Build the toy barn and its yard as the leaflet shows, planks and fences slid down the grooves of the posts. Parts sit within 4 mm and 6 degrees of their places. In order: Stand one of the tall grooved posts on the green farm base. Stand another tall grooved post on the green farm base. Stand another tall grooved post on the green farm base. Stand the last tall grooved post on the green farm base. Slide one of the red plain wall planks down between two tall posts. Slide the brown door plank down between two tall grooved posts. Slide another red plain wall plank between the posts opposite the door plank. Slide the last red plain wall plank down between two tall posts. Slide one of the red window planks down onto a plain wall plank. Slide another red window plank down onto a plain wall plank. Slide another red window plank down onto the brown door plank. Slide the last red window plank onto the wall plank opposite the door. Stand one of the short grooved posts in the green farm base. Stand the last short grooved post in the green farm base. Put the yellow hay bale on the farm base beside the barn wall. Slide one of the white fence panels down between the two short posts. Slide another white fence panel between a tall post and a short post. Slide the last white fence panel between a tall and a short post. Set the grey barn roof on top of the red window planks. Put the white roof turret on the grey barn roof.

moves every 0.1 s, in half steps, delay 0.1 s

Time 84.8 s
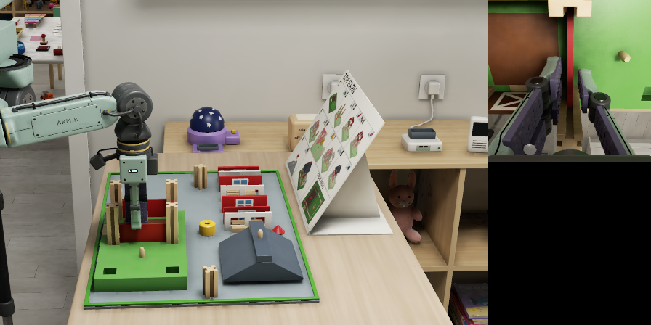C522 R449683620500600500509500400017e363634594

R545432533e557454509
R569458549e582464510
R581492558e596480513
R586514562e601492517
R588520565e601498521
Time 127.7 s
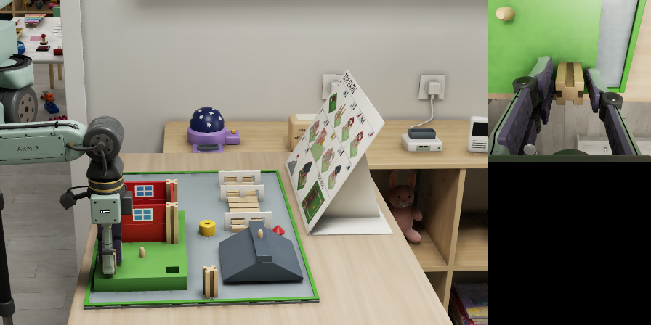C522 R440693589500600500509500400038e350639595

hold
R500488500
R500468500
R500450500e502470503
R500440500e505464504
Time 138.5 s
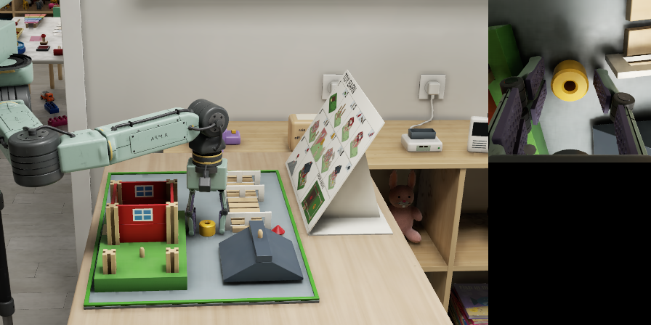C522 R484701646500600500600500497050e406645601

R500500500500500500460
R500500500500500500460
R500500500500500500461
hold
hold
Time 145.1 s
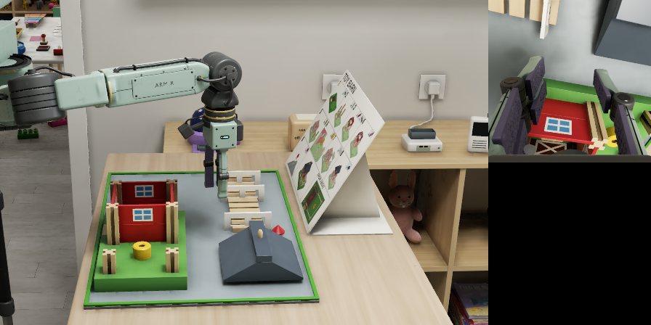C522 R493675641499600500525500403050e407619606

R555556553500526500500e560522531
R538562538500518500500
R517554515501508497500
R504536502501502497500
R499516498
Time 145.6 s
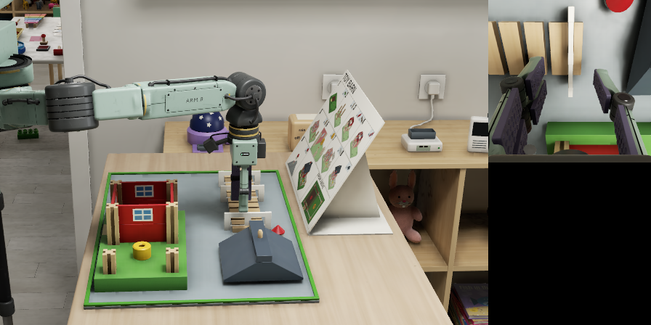C522 R503689652500600500508500400050e421624613

hold
hold
hold
R500500500500500500467
R500500500
hold
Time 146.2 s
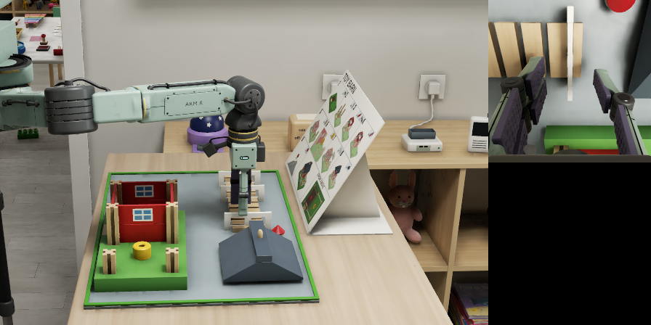C522 R503690652500600500508500400049e421626613

hold
hold
hold
hold
hold
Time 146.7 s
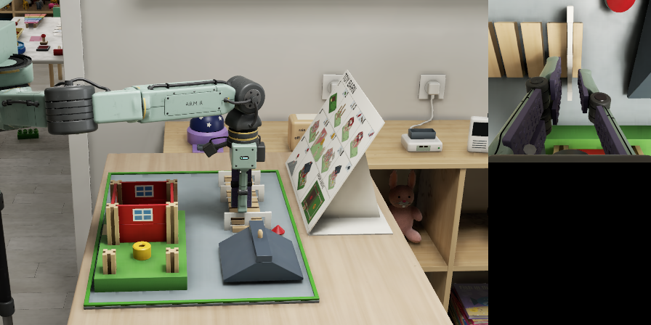C522 R503690652500600500508500400017e421626613

R500508500
R502522499
R502534499
R499534498e501512497
R499526498e502506499
hold
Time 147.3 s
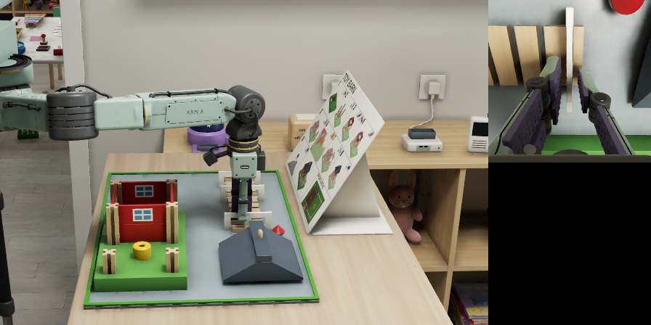C522 R503696651500600500509500400017e422628612

hold
hold
R500500500500500500483
hold
hold
hold
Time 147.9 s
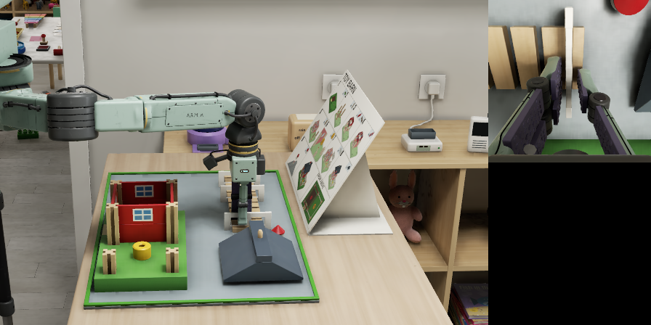C522 R503697651500600500509500400013e422629612

hold
hold
hold
hold
R500488500
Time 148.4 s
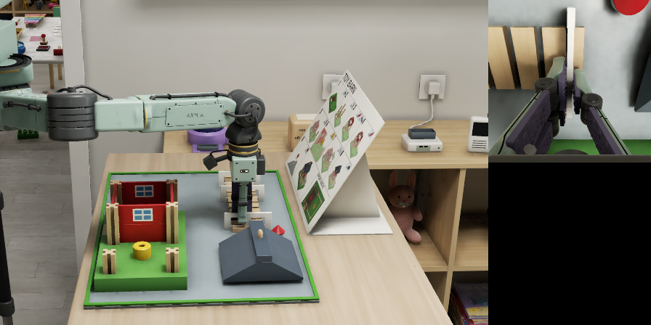C522 R503697651500600500509500400005e422629612

R500466500
R498440497
R493418493e486458504
R483408480e476452499
R469408465e460456490
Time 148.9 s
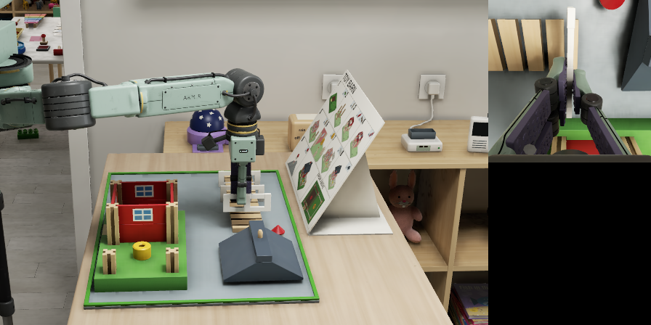C522 R502683650500600500509500400005e420623613

R454424446e444464479
R442444430e429474469
R437464422e424486465
R432476418e420492467
R430482414e417496470
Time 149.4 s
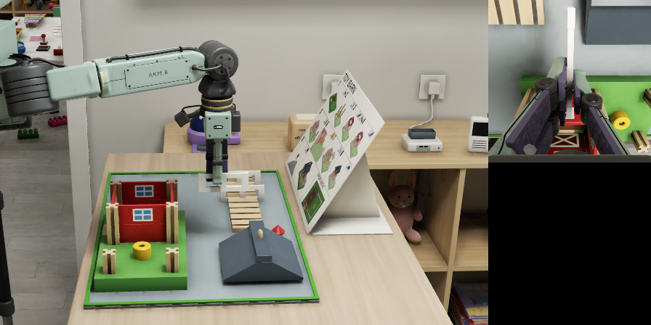C522 R488667633501600500509500400005e404615607

R429484417e419496476
R429484417e419498480
R431482416e421500484
R430482414498498501500e426502488
R432482418e428504491
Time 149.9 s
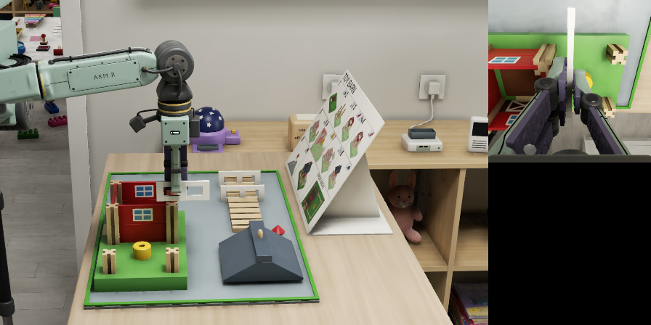C522 R469662610501600500509500400005e382614600

R433496419e432510493
R434518421e436518493
R449546438e450528491
R469570463e468534490
R489572486e482534490
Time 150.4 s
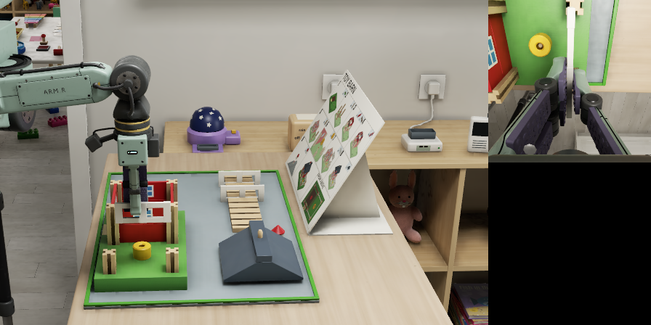C522 R452667591501600500509500400005e364618598

R498558497e493526493
R499536498
hold
hold
R501500502
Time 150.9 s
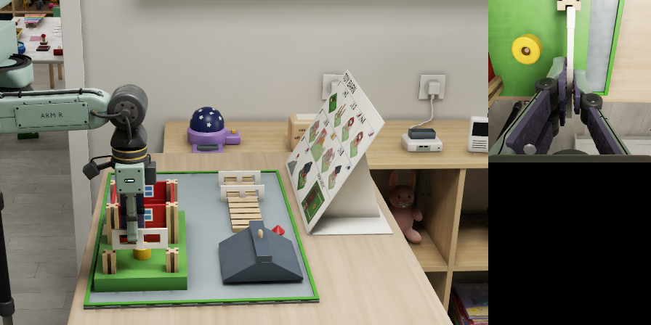C522 R452678590500600499509499400005e362624596

hold
R501504502
R501508502
R501516502
R501522502
R500532500
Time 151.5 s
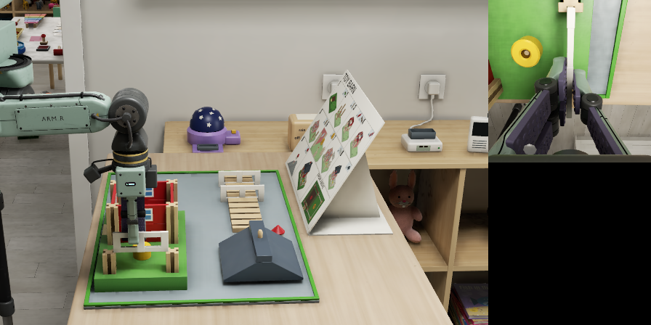C522 R452680591500600499509499400005e362625596

R500542500
R500542500e498516497
R500534500e496510498
R498520501
hold
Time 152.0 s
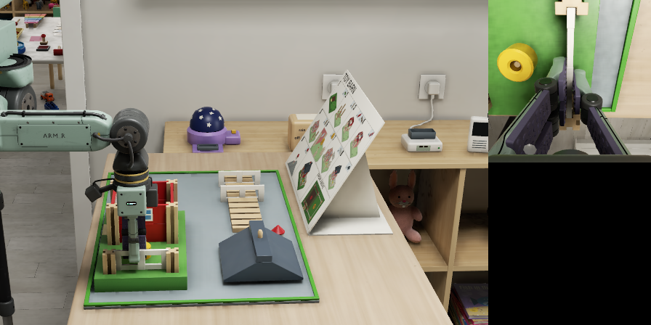C522 R452690591500600499509499400005e361630595

R500504500
hold
hold
R500504500500500500511
hold
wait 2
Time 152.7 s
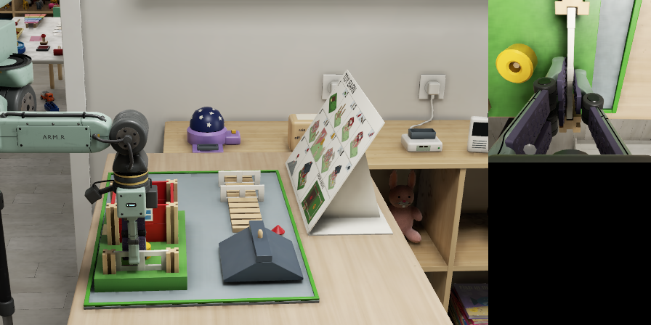C522 R452690591500600499509499400009e361630595

hold
hold
R500488500
R500466500
R501444502
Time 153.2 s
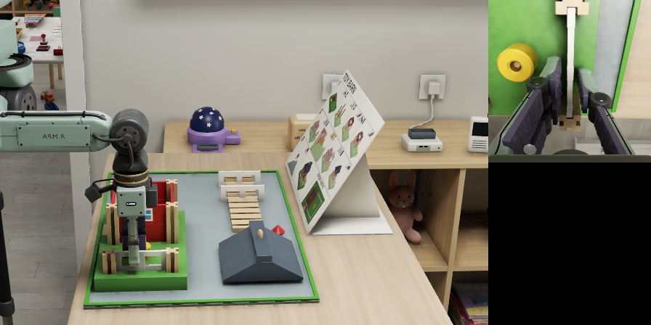C522 R452689591500600499509499400017e361630595

R502428503e505462508
R510422520e514456510
R522426546e524458511
R535446570e537466510
R543476587e549478507
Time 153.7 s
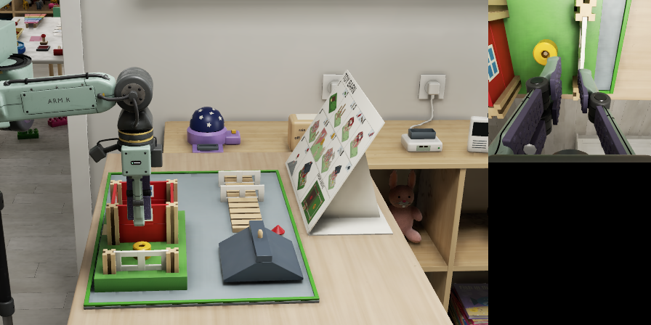C522 R455670597501600499509499400017e364621597

R545498594e555486505
R547508598503500501500e558490506
R547510598e563488510
R547510598
R546510596
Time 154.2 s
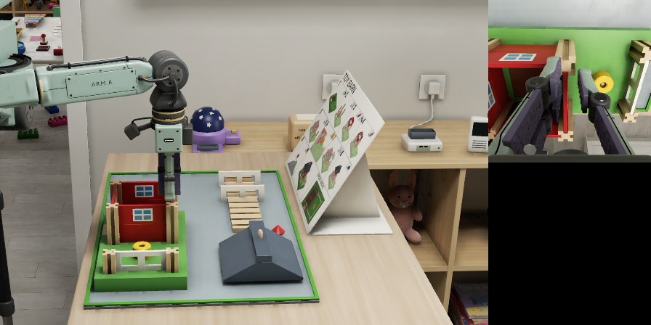C522 R468670623500600499509499400017e379616599

R548510599
R548510599e583520516
R547510598e584522520
R547510598e582512529
R547510598e581498539
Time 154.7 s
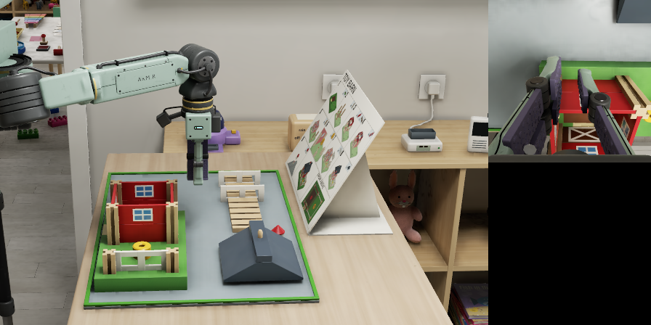C522 R481672649500600500509500400017e400618604

R548510599e581496546
R546508596502502499500e576498549
R546510596e575500555
R546512596e572502558
R544528588
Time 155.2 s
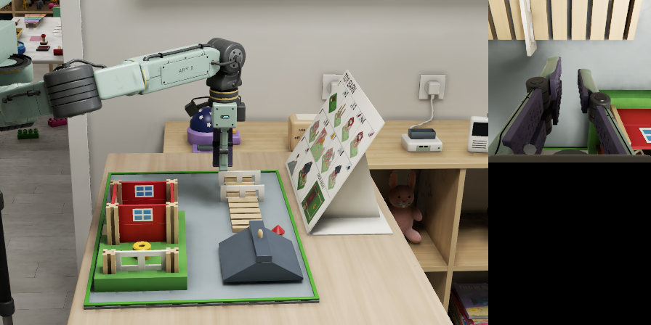C522 R493675676500600500508500400017e422618616

R534554569
R522568546
R509560518e517524508
R502540503
hold
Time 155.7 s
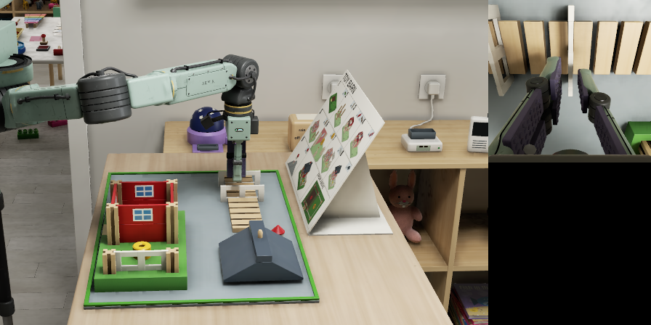C522 R500689689500600500508500400017e435624626

hold
R500500500
hold
R500510500
R502524499
R502534499
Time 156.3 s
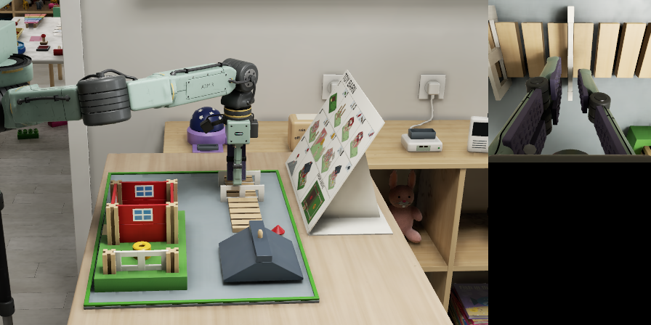C522 R500690689500600500508500400017e435625626

R500534500
R500526500
hold
hold
hold
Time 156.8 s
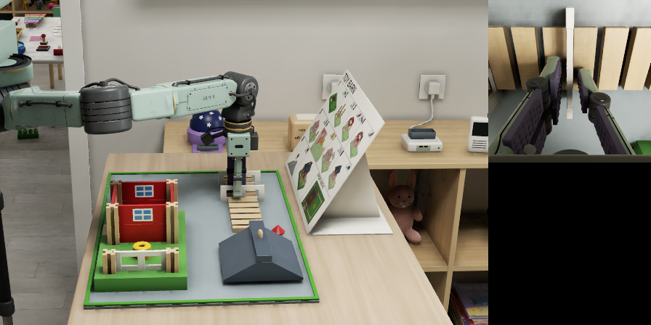C522 R500698689500600500508500400017e436629625

hold
R500500500500500500483
hold
hold
hold
hold
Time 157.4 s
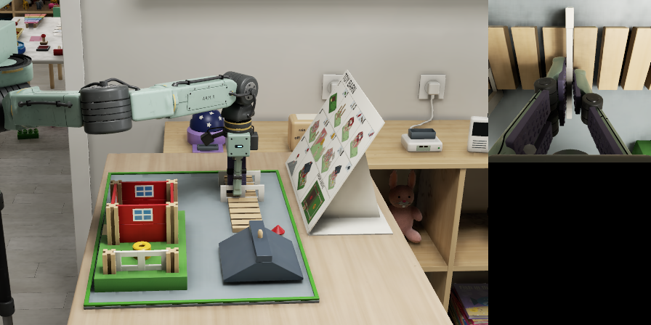C522 R500697689500600500508500400006e436629625

hold
R500496500
R500478500
R499456498e495474503
R498432497500502500500e490460504
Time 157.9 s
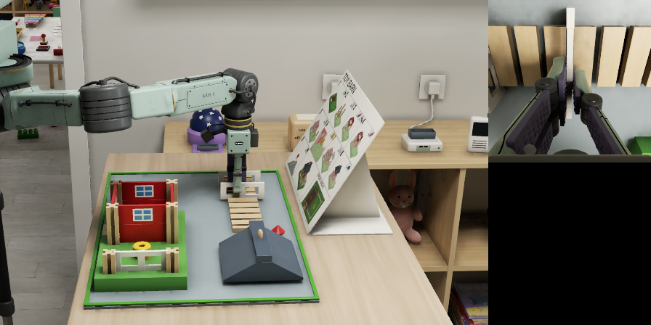C522 R500694689500600500508500400005e436628625

R493414493500504500500e484454501
R481408477500512500500e472454489
R470412460500522500500e458454479
R460434445501530502500e453480463
R453458437499534503500e449502452
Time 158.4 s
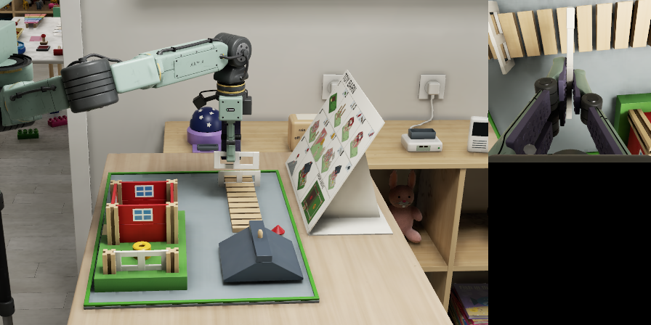C522 R495672682501600500497500400005e429617623

R450476432499538503500
R449484430499538503500
R447486431500538500500
R448488433500538500500
R450488432499536503500e427484470
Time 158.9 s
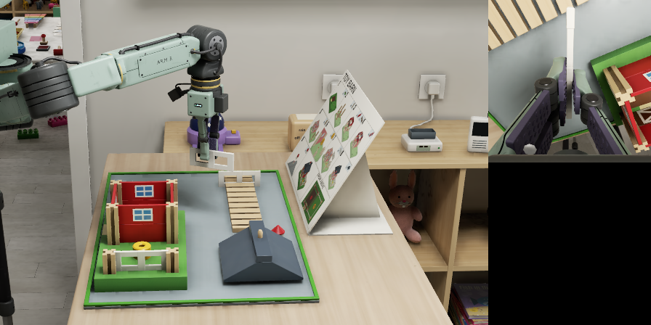C522 R481666664501600500463501407005e412616610

R449488430499538503500
R448488433498538501500
R451486434500536500500
R450486432501536502500e424488484
R450488432499536503500
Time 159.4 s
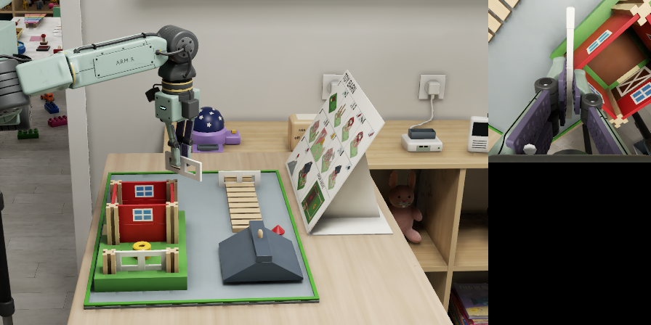C522 R468663646501600500433501426005e391613603

R450488432498536501500
R448486433500538500500
R448486433501538502500
R450486432499536503500e441520490
R450488432498536501500e443524491
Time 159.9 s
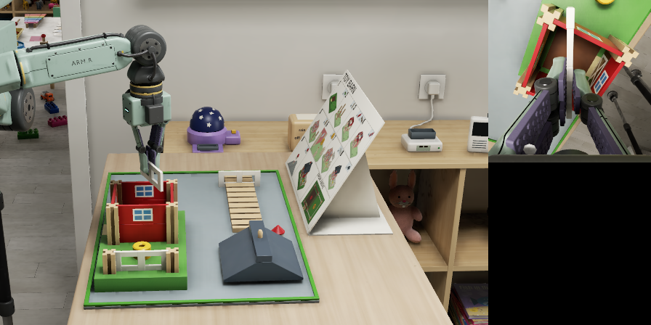C522 R454659628500600500412500453005e371611600

R450488432498538501500e438510499
R448488433498538501500e438498506
R452494436500536500500e442498508
R463524448500528500500e453512504
R477550467499516503500e470522498
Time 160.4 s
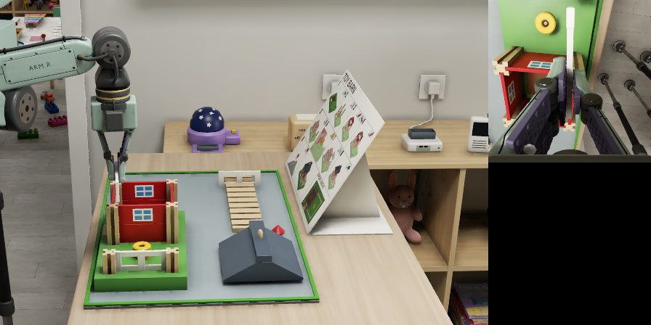C522 R441657610500600500401500485005e354614600

R489556486498508501500e485522495
R498542497e492518495
R500522500
R500508500
hold
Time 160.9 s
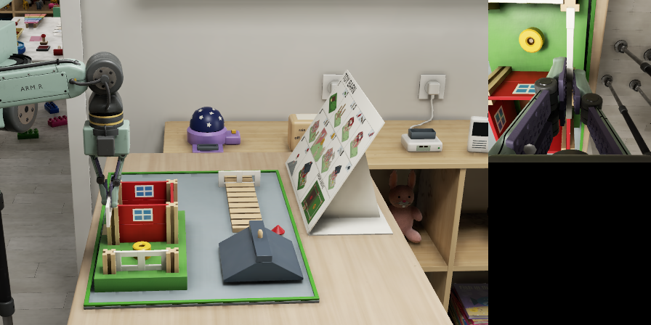C522 R438667607500600499400500490005e350619599

hold
R499506503
R499514503
R501524502
R500532500
R500540500
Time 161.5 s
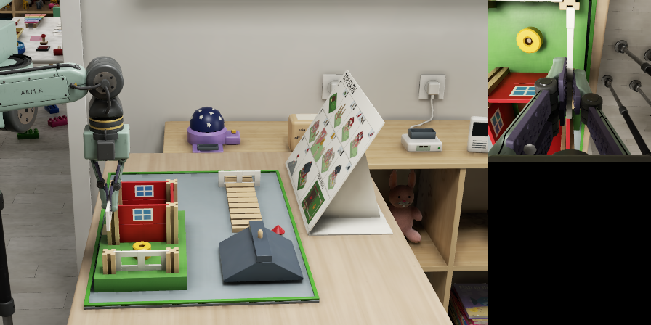C522 R438671608499600500400499490005e349621599

R500546500
R500540500e498514497
R500536500e499510498
R500540500500500500500e500518496
R501548502e501522494
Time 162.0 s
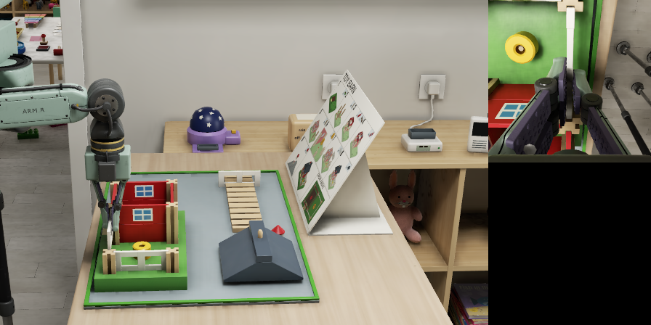C522 R438681608499600500400499490005e349626598

R501542502
R500528500
R500514500
hold
hold
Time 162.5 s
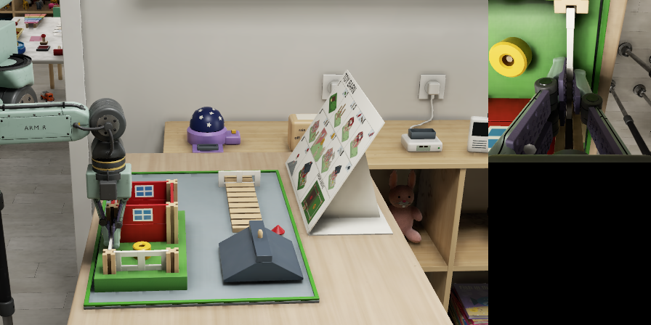C522 R438690608499600500400499490005e349630597

R500504500500500500511
hold
hold
hold
R500486500
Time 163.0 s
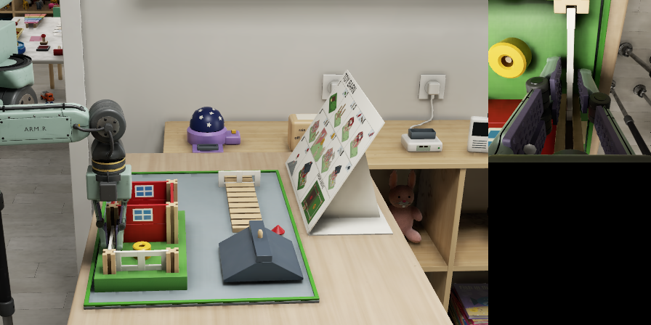C522 R438691608499600500400499490017e349630597

R500464500
R500446500
R500434500e503466508
R501424502e504460510
R504412507500496500500e509456511
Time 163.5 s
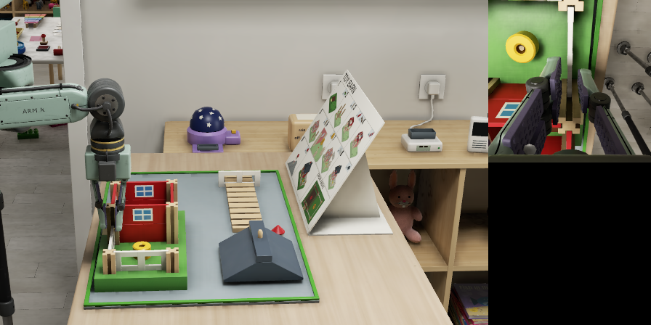C522 R439678608500600500400500490017e349626598

R513414525500488500500e523458509
R528424548501478502500e541462505
R542448570501470502500e559472500
R548482583500464500500e569486497
R549508590500462500500e573496496
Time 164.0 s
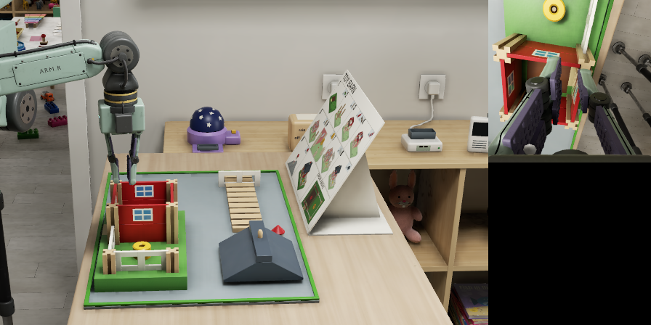C522 R445659620499600500404499472017e357615599

R551518588500462500500e579500498
R551520588502462499500e583504500
R552522590502462499500e588506504
R552522590502462499500e589506510
R552522590502462499500e591506516
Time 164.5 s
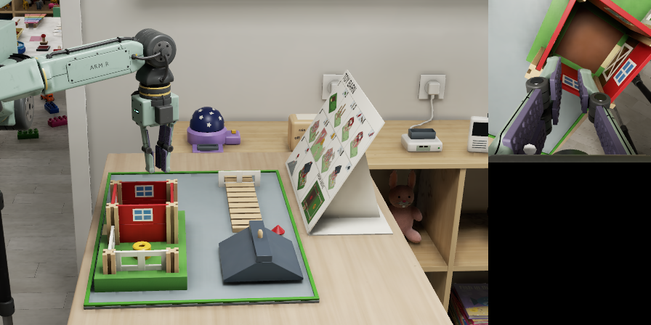C522 R459664644499600499420499440017e379615599

R551520588502462499500
R550520591500460500500
R552520590500460500500
R552520590502460499500e591510540
R552520590501462497500e585506546
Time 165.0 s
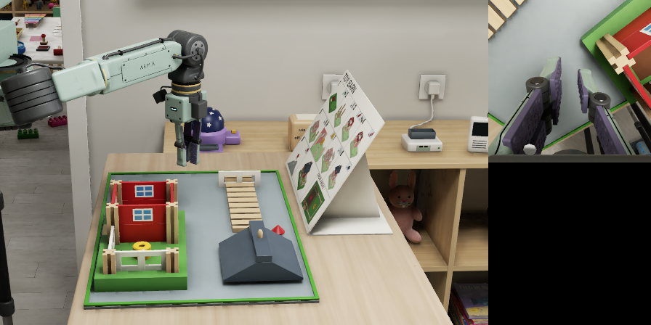C522 R473670668499600499446499416017e405617606

R549520590501462497500e583510549
R550520591502460499500e582516555
R551522588502462499500e578518560
R552522590502462499500e577520565
R551520588501462497500e568516566
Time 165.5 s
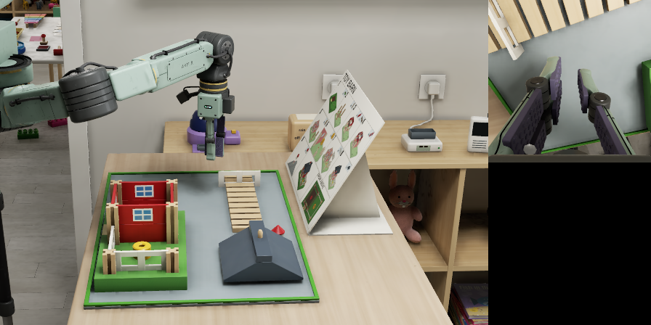C522 R487675692499600500480500402017e428620621

R549528585501464497500
R545544576502466499500
R531554554502476499500
R516554525
R505540504501498497500e506516501
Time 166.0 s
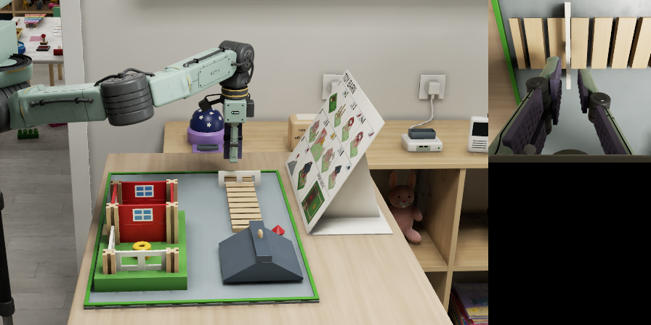C522 R498686711499600500508500400017e444628638

R500518500e499500498
Re500500500
R499498498500500500500
hold
hold
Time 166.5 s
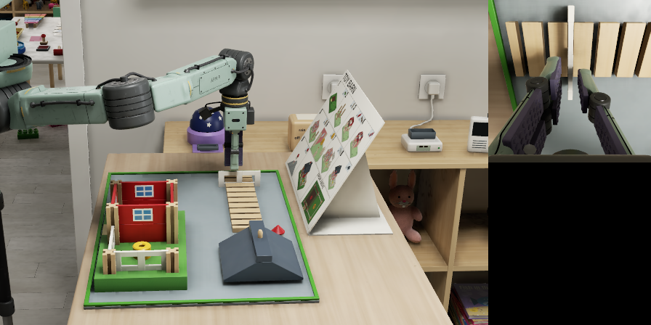C522 R498690711500600500509500400017e445630638

R502516499
R502532499
R502538499
R500532500
R500520500
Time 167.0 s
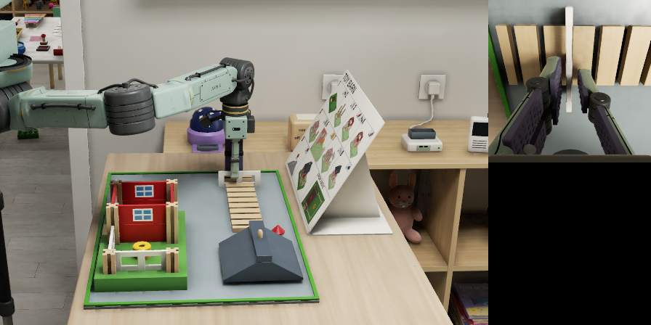C522 R498696711500600500509500400017e446633637

hold
hold
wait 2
R500500500500500500483
hold
hold
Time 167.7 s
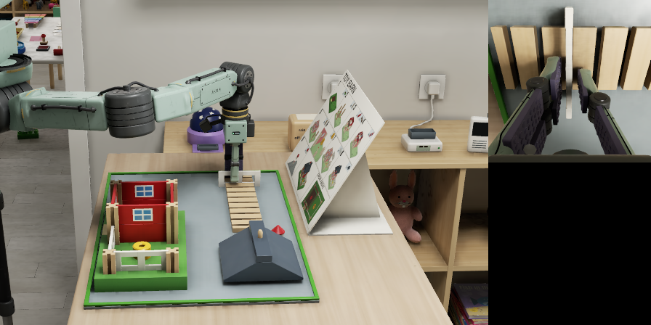C522 R498697711500600500509500400015e446634637

hold
hold
hold
R500496500e497488499
R500476500
